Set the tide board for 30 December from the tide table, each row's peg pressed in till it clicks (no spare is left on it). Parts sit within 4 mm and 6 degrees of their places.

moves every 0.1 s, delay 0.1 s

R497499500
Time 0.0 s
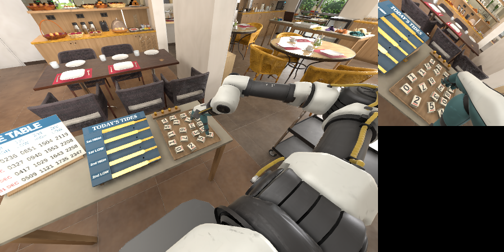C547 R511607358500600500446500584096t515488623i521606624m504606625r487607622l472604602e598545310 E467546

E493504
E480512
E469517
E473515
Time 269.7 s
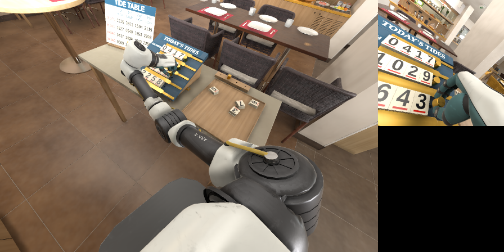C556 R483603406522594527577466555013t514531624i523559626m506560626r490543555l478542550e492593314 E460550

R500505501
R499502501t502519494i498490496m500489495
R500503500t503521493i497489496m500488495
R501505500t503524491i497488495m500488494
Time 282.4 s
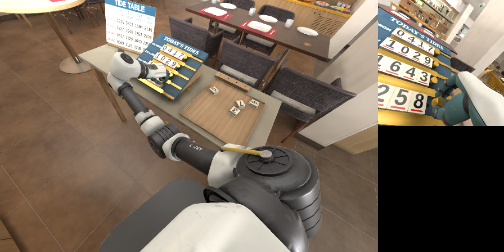C556 R474606391520594528577467555014t516531624i523560625m507560625r490543555l478542551e487599303 E460550

hold
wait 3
R501498500
hold
hold
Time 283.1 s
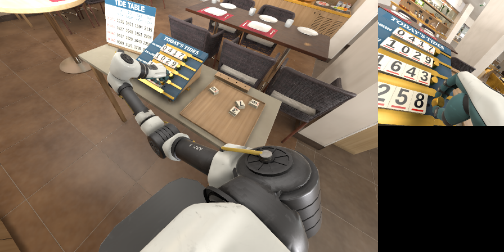C556 R474606391520594528577467555014t516531624i523560625m507560625r490543555l478542551e487599303 E460550

R500497499t500520493
hold
hold
R500502500500500499500
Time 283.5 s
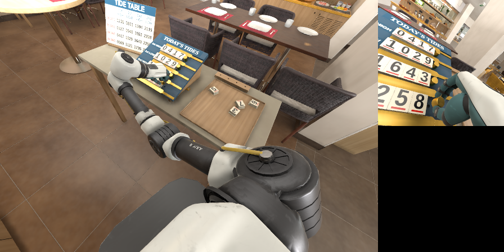C556 R474606392520594528577467555014t515531624i523560625m507560625r490543555l478542551e487599303 E460550

R500505501
R501508502499500498500
R501509503
R501508502i499492498m499488495
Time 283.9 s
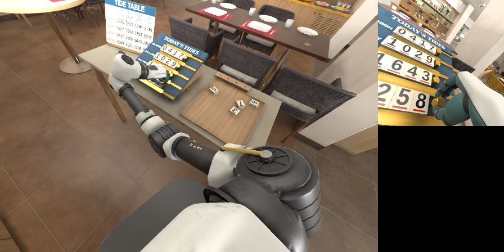C556 R474609393521594527577467555014t515531624i523560625m507560625r490543555l478542551e488599304 E460550

R501506501
R500503501
R499501501
R499502500
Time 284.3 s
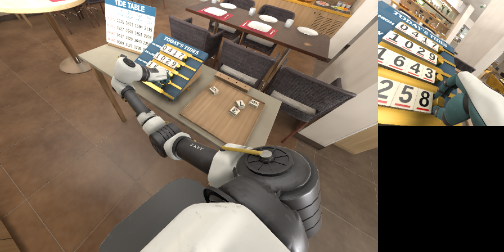C556 R474612394522594527576466555014t515531624i524560625m507560625r490543555l478542551e488599304 E460550

R501505500
R502506500
R502507500
R502506500
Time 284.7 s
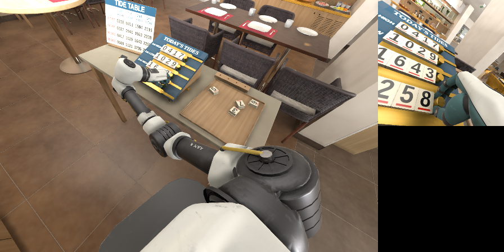C556 R474613395522594527576466555014t515531624i523560625m506560625r490543555l478542551e488599305 E460550

hold
hold
R502507500t503528488i498488495m499484491
R502511501t503530487i498487495m499483491
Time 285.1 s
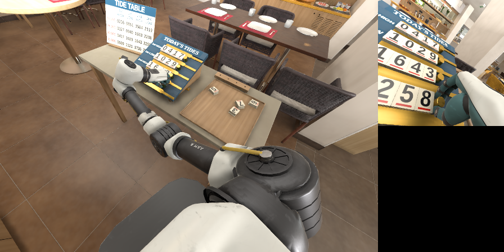C556 R474613395522594527576466555014t515531624i523560625m506560625r490543555l478542551e489600305 E460550

R503514502
R503515502t504531487i497486495m498484493
R503513502
R503513501
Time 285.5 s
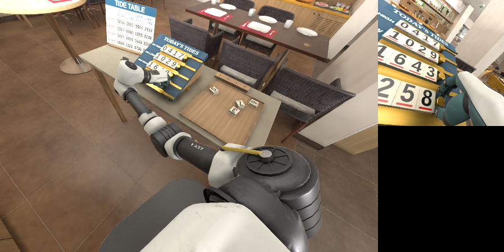C556 R475615396522593528577466555013t514532624i524559625m507560624r490543555l478542551e489600306 E460550

R503514500
R504514500
hold
R504514501
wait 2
R502506500t503516495i499493497m500492497
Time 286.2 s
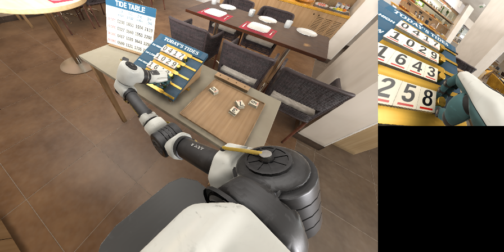C556 R475615396522593529576466555012t513532623i523559625m505560624r490543555l478542551e489600306 E460550

R500499499t499500500i500499500m500499500
R500497498t500498500i500502500m500502500
R500496498t500496500i500504500m500504500
R500493496t501492500i500511500m500510500r500499502l500499501
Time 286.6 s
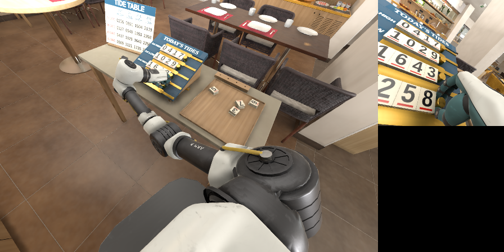C556 R474614395522594527576467555017t512529624i523560625m505562625r490543555l478542551e489599304 E460550

R498489495t502491500i500512500m501510500r500496503l501498505
R496483494t503492500i500509500r500499505l500498504
R494476493t502497500i501503500r500499504l501498506
R491468493t501501501r500500507
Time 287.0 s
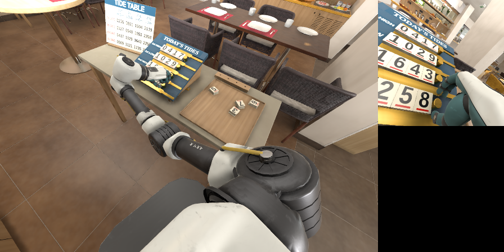C556 R473610393522594527576466555037t515520624i523572625m506572625r490541559l478540554e488599304 E460550

R486463493r500499505l501499504
R477462495r500500504
R471466497
R468477499r500500501
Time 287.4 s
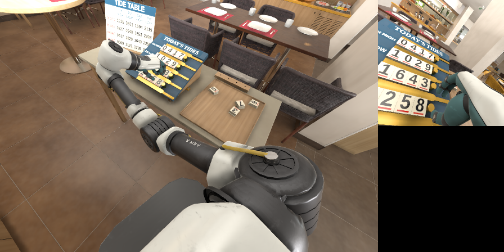C556 R466596392522594527576466555035t515522625i524572625m506572625r490540565l479539559e482592305 E460550

R470489499
R477500498
R486504498
R494503498
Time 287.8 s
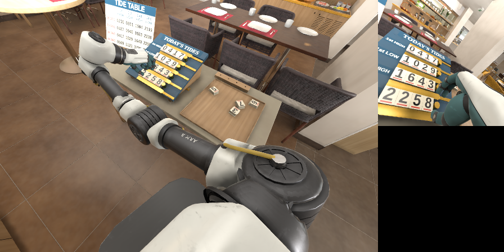C556 R456593392522594527576466555035t515522625i524572625m506572625r490540566l479539559e476581307 E460550

hold
hold
hold
hold
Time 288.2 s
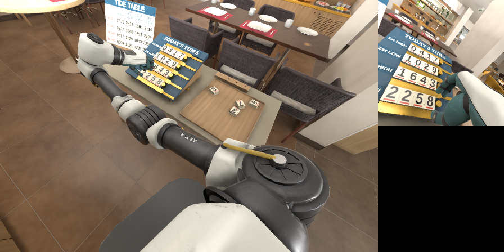C556 R455594391522594527576466555035t515522625i524572625m506572625r490540566l479539559e475580306 E460550

hold
hold
hold
hold
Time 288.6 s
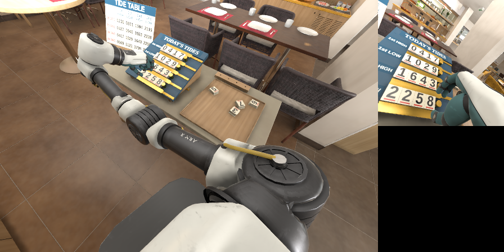C556 R455594391522594527576466555035t515522625i524572625m506572625r490540566l479539559e475580306 E460550

done
